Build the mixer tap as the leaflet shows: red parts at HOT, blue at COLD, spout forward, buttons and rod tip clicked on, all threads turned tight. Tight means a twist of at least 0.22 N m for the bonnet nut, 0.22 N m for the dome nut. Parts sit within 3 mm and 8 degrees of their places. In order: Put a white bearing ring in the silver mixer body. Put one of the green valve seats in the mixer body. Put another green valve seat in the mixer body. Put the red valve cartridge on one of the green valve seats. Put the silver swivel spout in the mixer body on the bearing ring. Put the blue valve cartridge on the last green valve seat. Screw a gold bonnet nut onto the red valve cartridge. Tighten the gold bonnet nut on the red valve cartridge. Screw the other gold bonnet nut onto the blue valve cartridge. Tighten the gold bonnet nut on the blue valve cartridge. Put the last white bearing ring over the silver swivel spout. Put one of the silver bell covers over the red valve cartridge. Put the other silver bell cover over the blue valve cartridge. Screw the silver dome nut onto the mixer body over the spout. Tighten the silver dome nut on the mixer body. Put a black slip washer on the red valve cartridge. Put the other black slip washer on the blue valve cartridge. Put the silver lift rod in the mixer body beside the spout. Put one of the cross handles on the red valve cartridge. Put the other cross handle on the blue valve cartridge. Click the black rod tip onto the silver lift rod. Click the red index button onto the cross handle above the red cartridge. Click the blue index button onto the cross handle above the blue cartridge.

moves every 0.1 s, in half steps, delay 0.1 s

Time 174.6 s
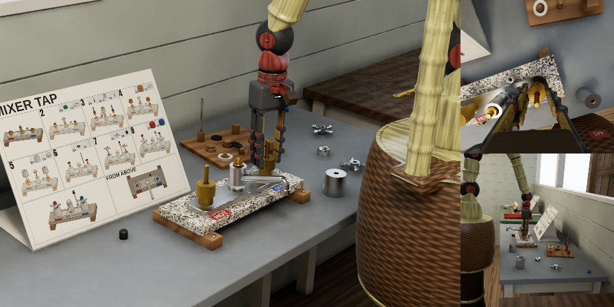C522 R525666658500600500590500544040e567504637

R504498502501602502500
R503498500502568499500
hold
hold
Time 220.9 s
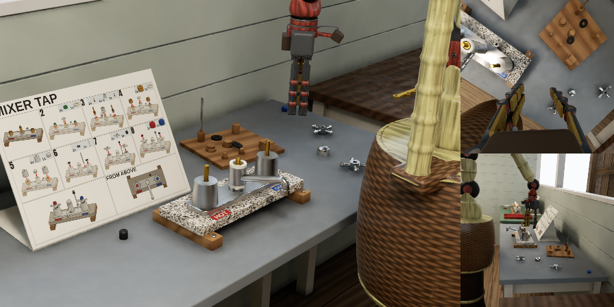C522 R544643688500600499504501600060e589492642

R536498551503460500500
R534498550502460499500
R533496551502460499500
R533498551502460499500
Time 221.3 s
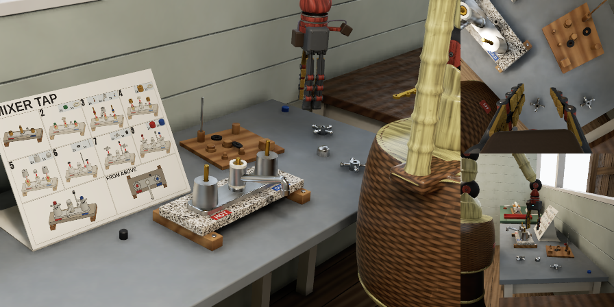C522 R550643699500600499475501597060e591493646

R534500550502460499500
R534504550500460500500
R534508550501462502500
R534514550501462502500
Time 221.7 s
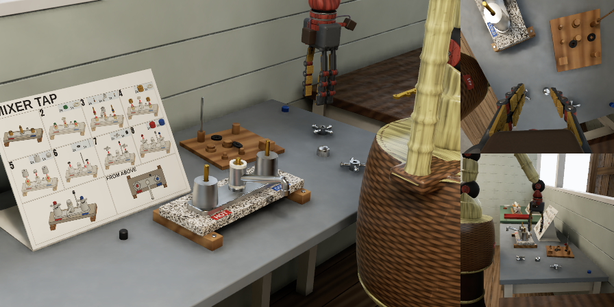C522 R557644709500600499448501585060e592494652

R533522548502460499500
R530532545502460499500
R527542540502460499500
R523556533501460502500
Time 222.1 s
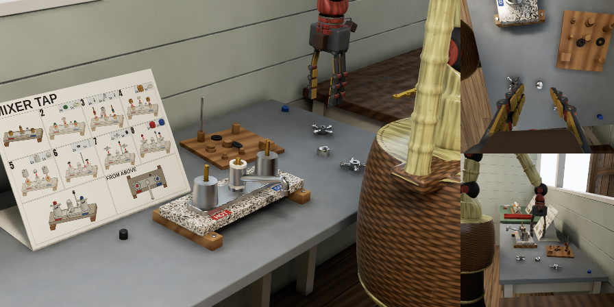C522 R563650719500600499426500567060e593498660

R519566526501460502500
R514578517503462500500
R508584506502464499500
R503578500503474500500
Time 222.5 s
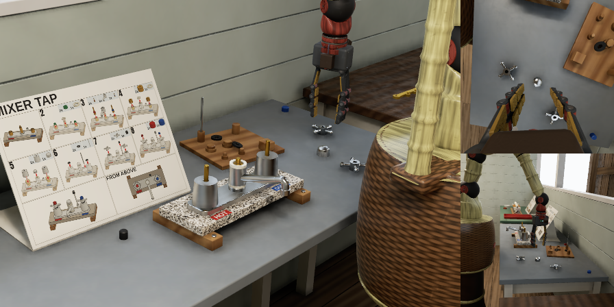C522 R566665725500600499410500544060e591507671

R502564499503484500500
R500544497
R500526497
hold
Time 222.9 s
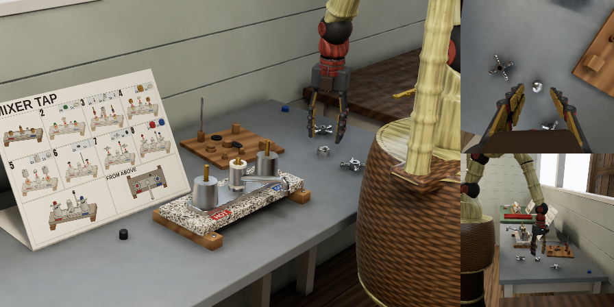C522 R566677725500600500406500534060e587516679

R502500499
R502496499500500500500
hold
hold
R500514497500500500486
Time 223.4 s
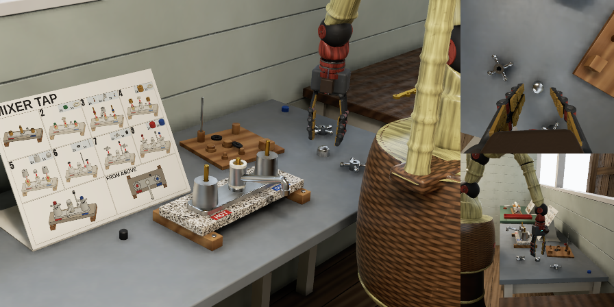C522 R567678725500600500406500534060e587517680

R502528496
R502534496
R500526500
R502520499
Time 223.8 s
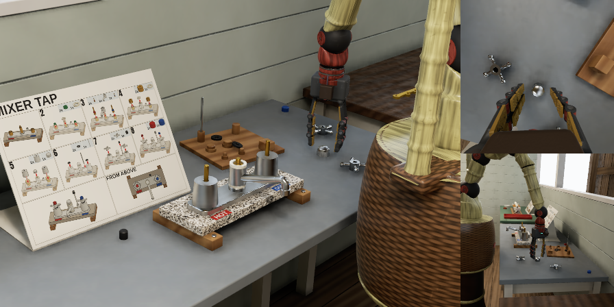C522 R567683725500600500406500534060e586520682

R503514497
hold
hold
hold
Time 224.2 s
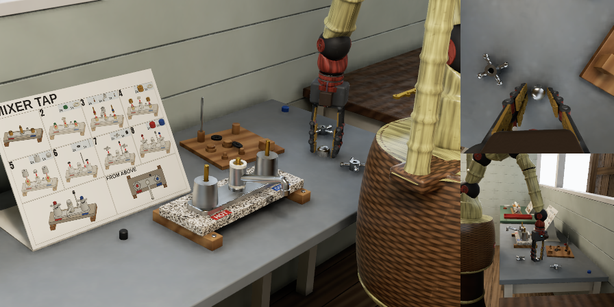C522 R567687725500600500406500534046e585523684

hold
hold
R500498497
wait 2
R499496498
hold
R502496499501500502460
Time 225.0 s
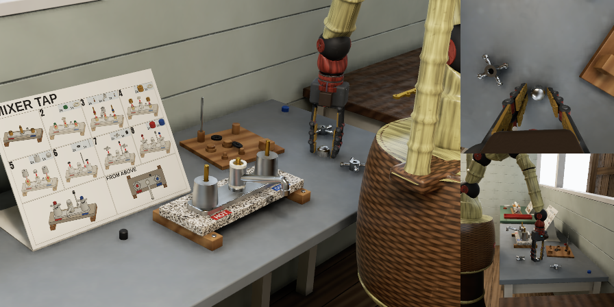C522 R566687725500600500406500534046e585523684

R502498499500500500460
R502498499500500500460
hold
hold
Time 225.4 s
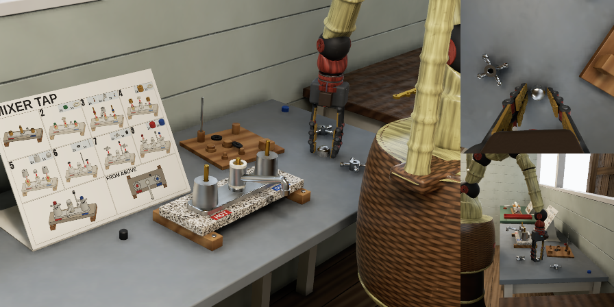C522 R566687725500600500406500534045e585523684

R500496497500500500460
R500496497500500500465
R502496499
hold
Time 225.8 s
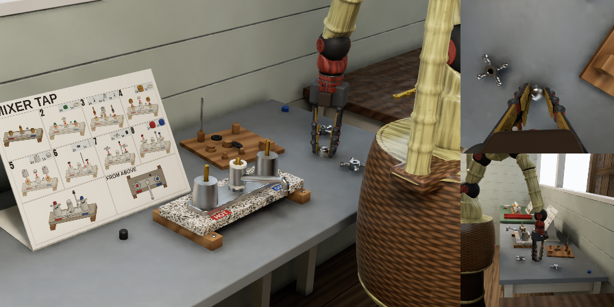C522 R566687725500600500406500534032e585523684

R502496499
hold
hold
R502474499
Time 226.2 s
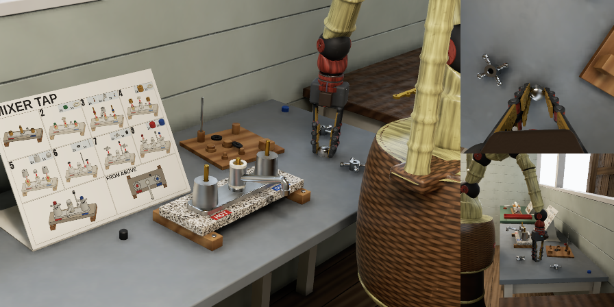C522 R566687725500600500406500534031e585523684

R502450499
R500418500
R500402497
R496388495
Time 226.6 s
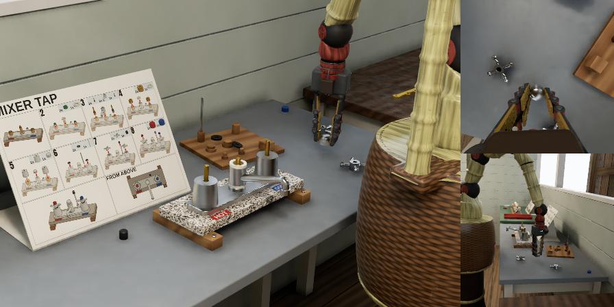C522 R567676725500600500406500534031e587517679

R493388485
R480394470
R467406452
R453426432
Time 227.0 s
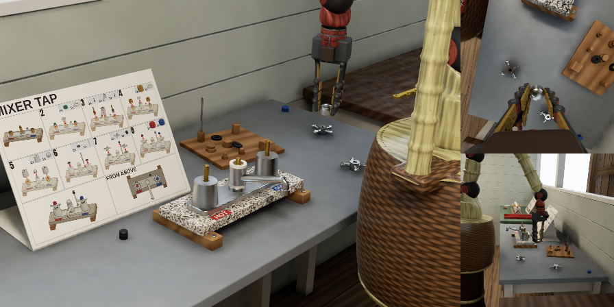C522 R564654720500600501406500534031e592503666

R446448418
R441470409
R438486406
R438494406
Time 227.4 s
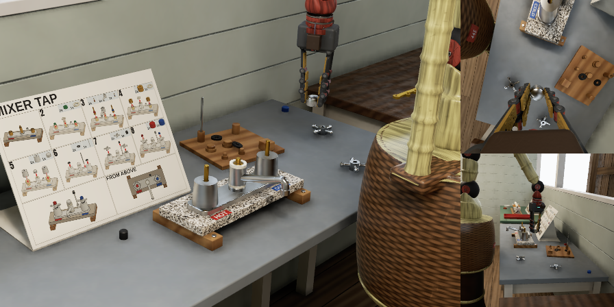C522 R554645706501600501406500534031e591495651

R438498406
R438496406
R438498403
R440498404
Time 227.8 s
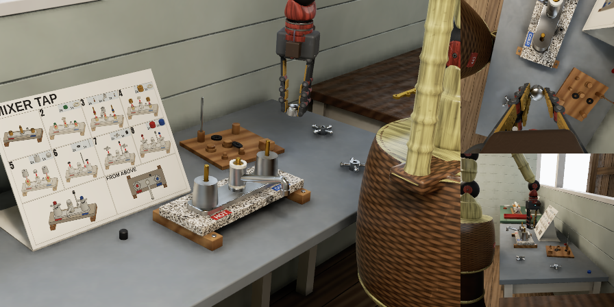C522 R539645685501600501406500534031e587493642

R440498404
R440496404
R440496404498498501500
R440498404
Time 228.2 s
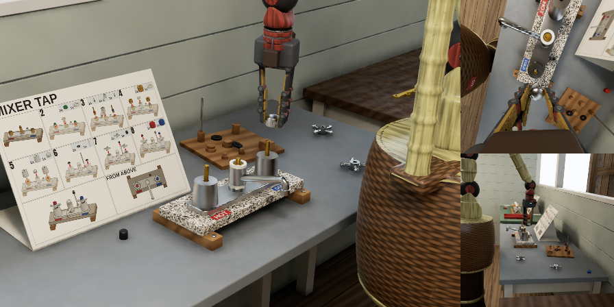C522 R526645665501600501406500534031e582493634

R438502406
R443506412
R450510419
R462516437
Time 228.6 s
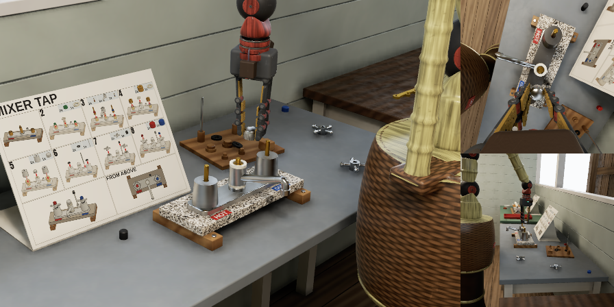C522 R513646647501600501406501534031e575494627

R474522457
R488522476
R498516491
R502506499
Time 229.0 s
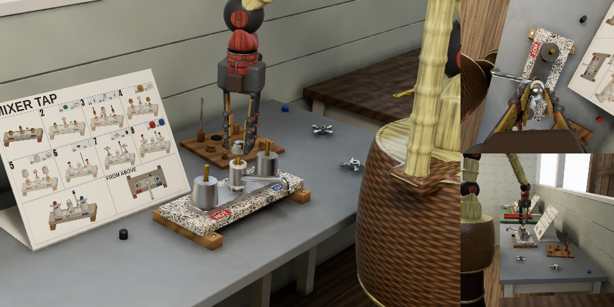C522 R508651639501600500406501534031e569497624

hold
hold
hold
hold
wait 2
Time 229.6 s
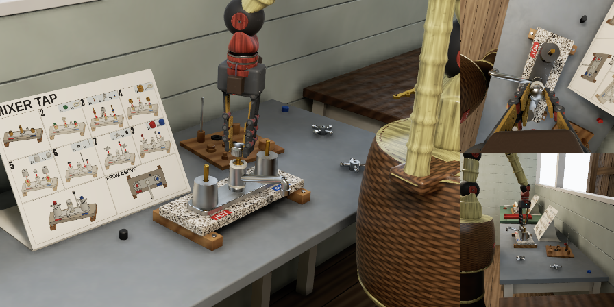C522 R508651639500600500406500534031e568498625

hold
R504496502
hold
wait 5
R504502499
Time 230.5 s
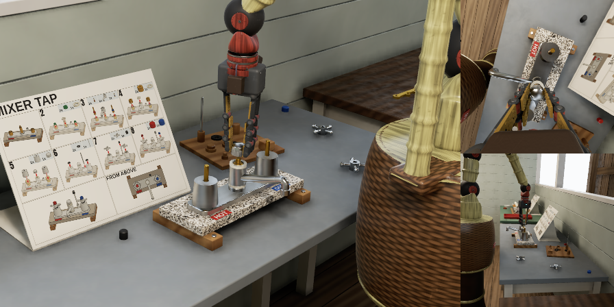C522 R508652639500600500406500534031e568498625

R503508500
R503512500
R503510500
R504510499
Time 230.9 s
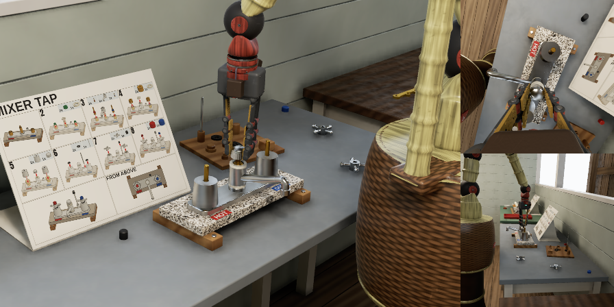C522 R508654639500600500406500534031e567499625

R504508499
hold
hold
R503500500500544500500
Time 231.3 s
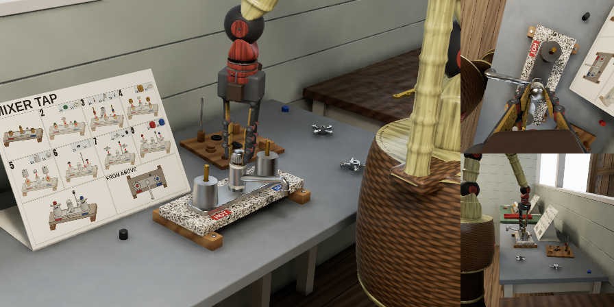C522 R508655639500600500406500534031e565500625

R503500500500586500500
R503500500500608500500
R503500500500610500500
R504500499501612502500
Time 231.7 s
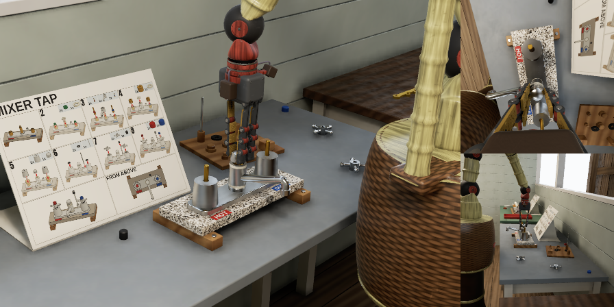C522 R508655639500600500439500580031e565500625

R504500499501612502500
R503500497500612500500
R503498497500610500500
R503498497500610500500
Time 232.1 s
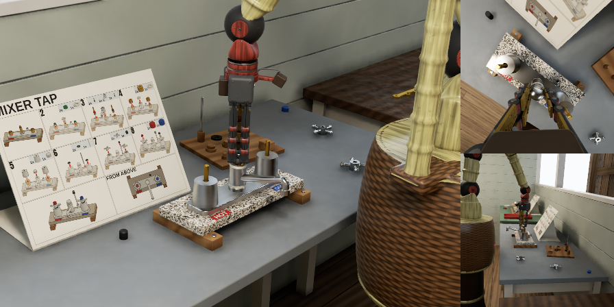C522 R508655640500600500514500599031e565500625

R503498497500612500500
R503498497500612500500
R503498497500612500500
R500498497501610502500
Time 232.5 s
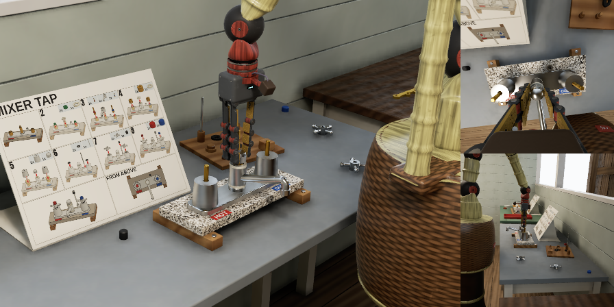C522 R508656640500600500580500560031e565500625

R500498497501610502500
R500498497500610500500
R500498497500612500500
R500498497501612502500
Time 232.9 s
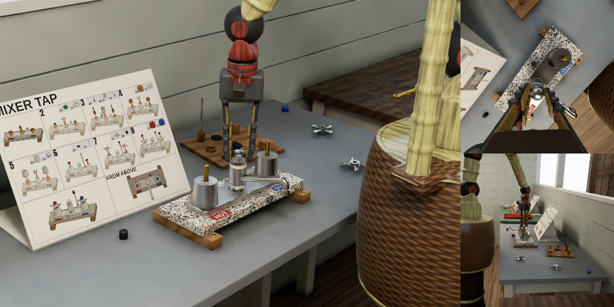C522 R509656639501600500599499487031e565500625

R500498497501612502500
R499498498501610502500
R499498498501610502500
R500498500501612502500
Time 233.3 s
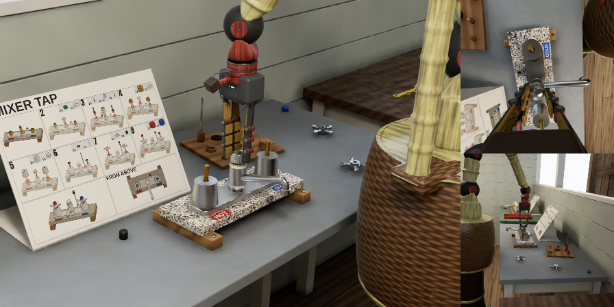C522 R509656639501600500561499421031e565500625

R500498500501604502500
R500498500501568502500
R500498500501528502500
hold
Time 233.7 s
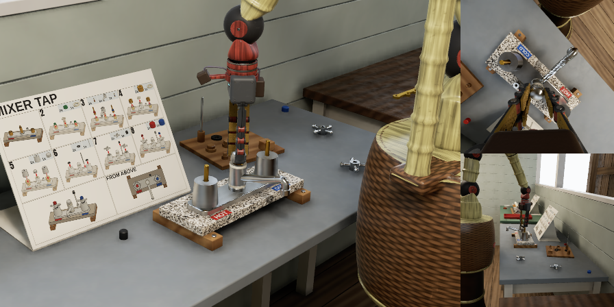C522 R508656639501600499507499400031e565500626

hold
R500498500501500502510
hold
hold
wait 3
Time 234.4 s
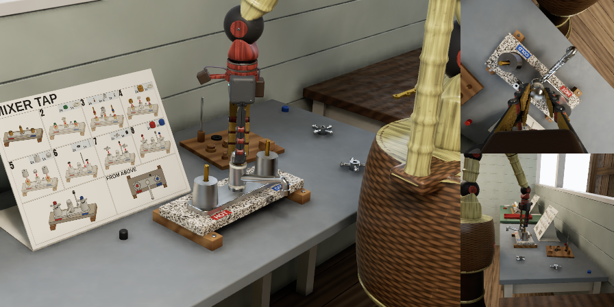C522 R508656639501600499506499400034e565500626

hold
R504496499
hold
hold
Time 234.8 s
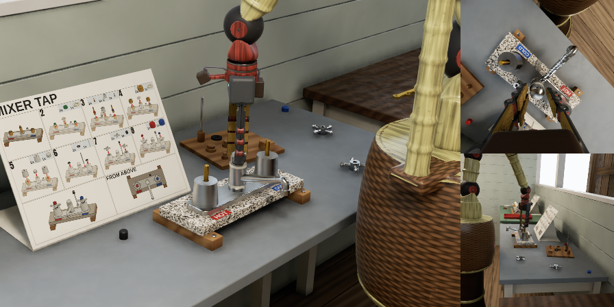C522 R508656639500600500506500400041e565500625

hold
R503496500500456500500
R503496500500410500500
R503496500500388500500
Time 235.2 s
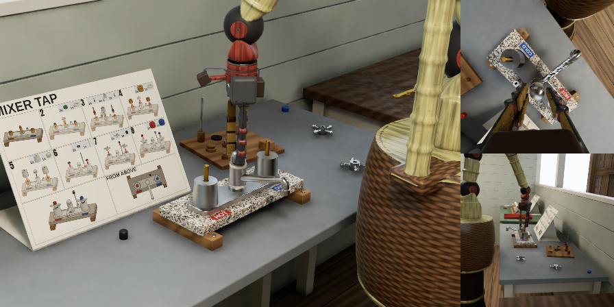C522 R508656639501600500526500403041e565500625

R503496500500386500500
R503496500498386501500
R503496500498386501500
R503498500500388500500
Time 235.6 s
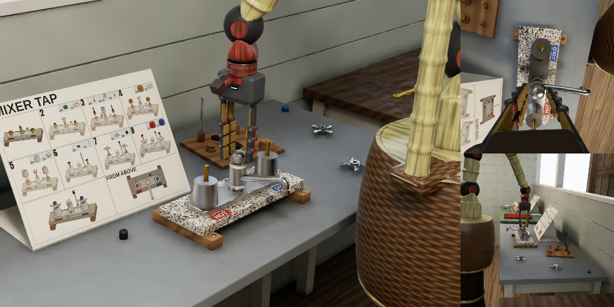C522 R508656639500600500588500452041e565500625

R504498499500388500500
R503498497500386500500
R503496500500386500500
R503496500499386498500
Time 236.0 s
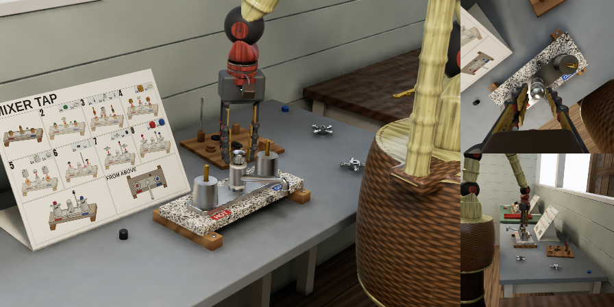C522 R508656639500600501595500531041e565500625

R503496500499386498500
R503496500498386501500
R503496500498388501500
R503496500500388500500
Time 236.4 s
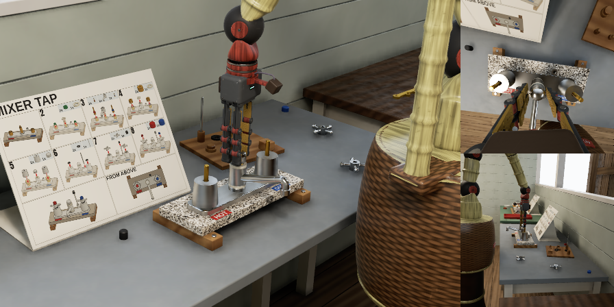C522 R508656639500600500543500590041e565500625

R502498499500386500500
R502498499500386500500
R503496500500386500500
R503496500498386501500
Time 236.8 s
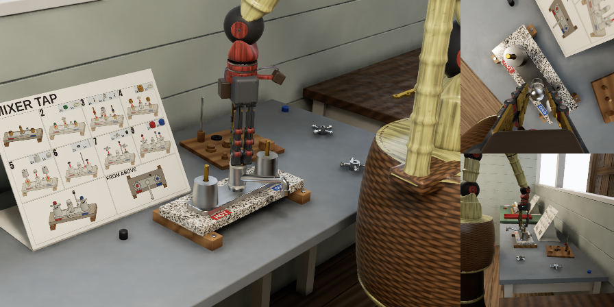C522 R508656639500600500464500593041e565500625

R503496500498386501500
R503496500500388500500
R503496500500388500500
R503496497500386500500
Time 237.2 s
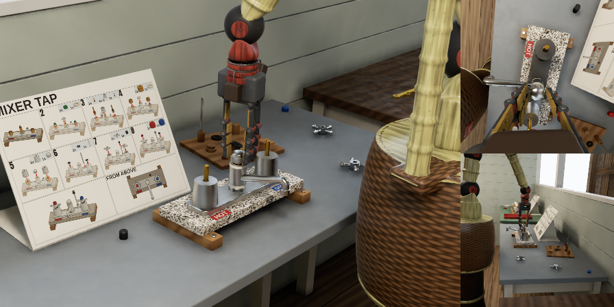C522 R508656639500600500408500538041e565500625

R504498499500386500500
R503496500498386501500
R503496500498388501500
R503496500500388500500
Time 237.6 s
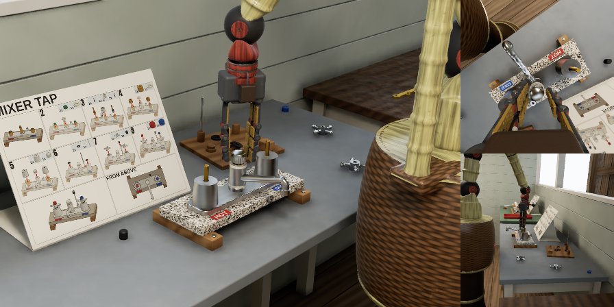C522 R508656639500600500409500459041e565500625

R504498499500394500500
R502498499500430500500
hold
R503496500
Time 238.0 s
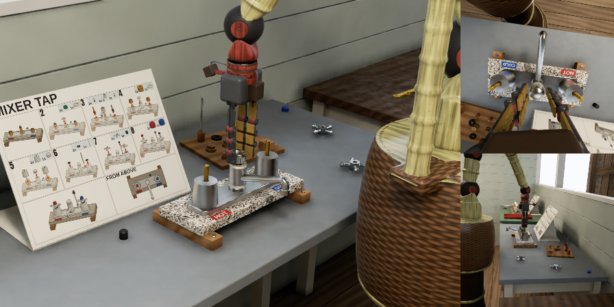C522 R508656639500600500449500414041e565500625

hold
R503496500500500500460
R503496500500500500460
R502496499500500500460
hold
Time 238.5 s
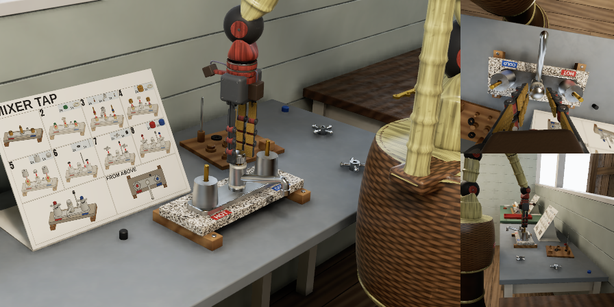C522 R508656639500600500449500414041e565500625

hold
R504498499498500501464
hold
hold
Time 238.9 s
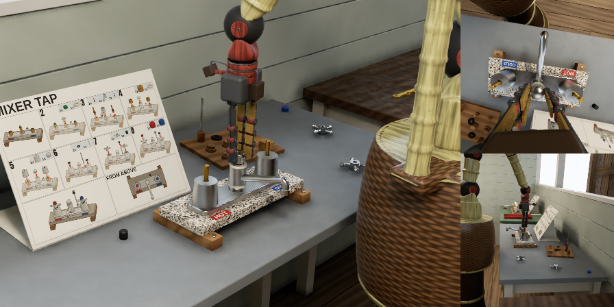C522 R508656639500600500449500414032e565500625

hold
hold
hold
hold
R502498499500546500500
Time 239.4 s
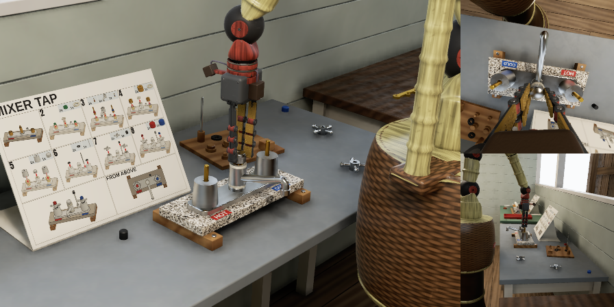C522 R508656639500600500449500414032e565500625

R502498499500592500500
R502498499500614500500
R502498499500614500500
R502498499500614500500
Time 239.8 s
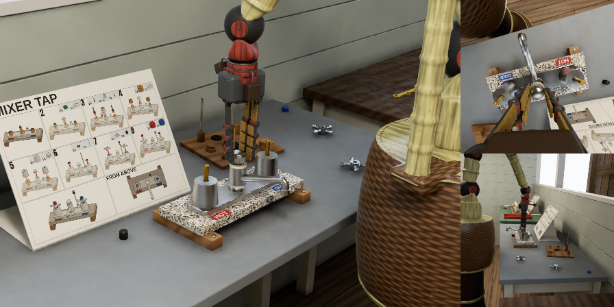C522 R508656639500600500413500450032e565500625

R502498499501614502500
R502498499501616502500
R502498499500616500500
R502498499500616500500
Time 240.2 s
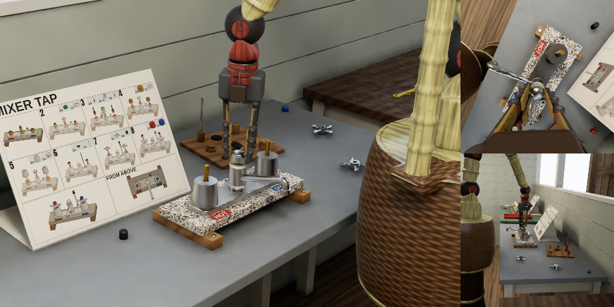C522 R508656639500600500404500528032e565500625

R502498499500614500500
R502498499500614500500
R502498499501614502500
R502498499503614500500
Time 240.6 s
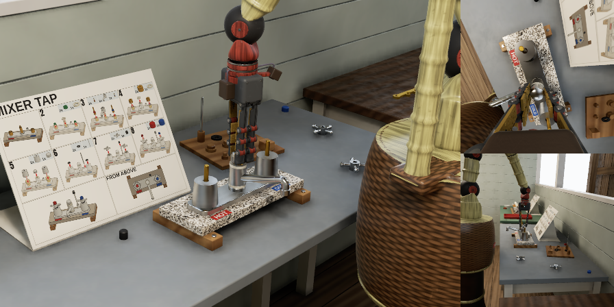C522 R508656639500600500455500589031e565500625

R502498499500614500500
R502498499500614500500
R502498499500614500500
R503498497501614502500
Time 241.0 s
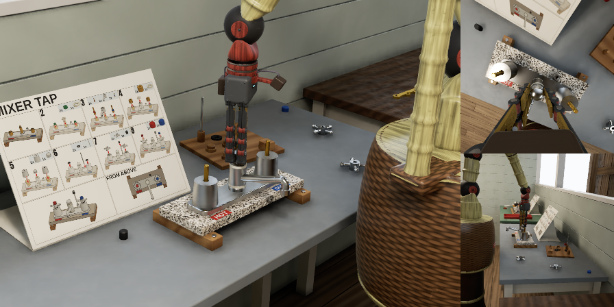C522 R508656639500600500534500594031e565500625

R503498497503614500500
R503498497502614499500
R502498499500614500500
R502498499500614500500
